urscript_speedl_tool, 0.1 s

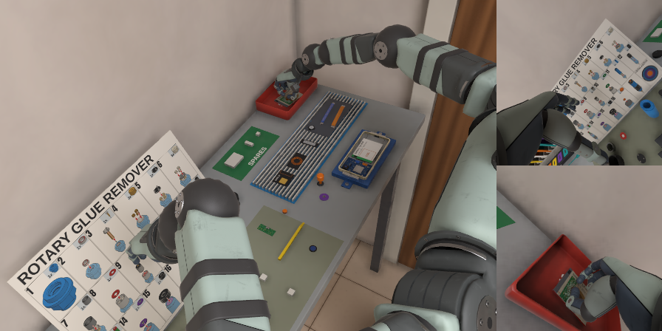R 26 858 1126, -1 100 0, -72 -1 69, 3, tips 15 29 90, 15 52 92, 5 37 54, -8 35 48. L -197 608 391, 0 100 0, 84 0 -54, 81, tips 13 10 103, 18 -89 104, 3 -89 105, -11 -90 102. Base. Camera 879, -8 71 70, 99 11 0

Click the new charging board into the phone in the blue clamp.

speedl(in_tool([0.003, 0.002, -0.131, 0.00, 0.00, 0.00]), a=5) # right
rq_move(232) # right
set_thumb([0.000, 0.000, 0.000]) # right
set_index([0.000, 0.000, 0.000]) # right
set_middle([0.000, 0.006, 0.012]) # right
set_ring([0.000, -0.008, 0.022]) # right
speedl(in_tool([0.000, 0.000, 0.000, 0.00, 0.00, 0.00]), a=5) # left
rq_move(0) # left
set_thumb([0.000, 0.000, 0.000]) # left
set_index([0.000, 0.000, 0.000]) # left
set_middle([0.000, 0.000, 0.000]) # left
set_ring([0.000, 0.000, 0.000]) # left
set_base([0.000, 0.000, 0.00])
